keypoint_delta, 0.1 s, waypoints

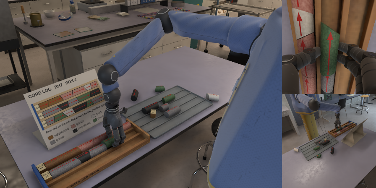R -138 804 921, -4 100 4, 64 6 -77, 35, tips 0 -29 176, 15 29 178, -15 29 178. Base. Camera 857, 0 51 86, 100 0 0

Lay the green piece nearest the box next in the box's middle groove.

R499499501510502488493500509t500503499i500498500m500498499 B500500499
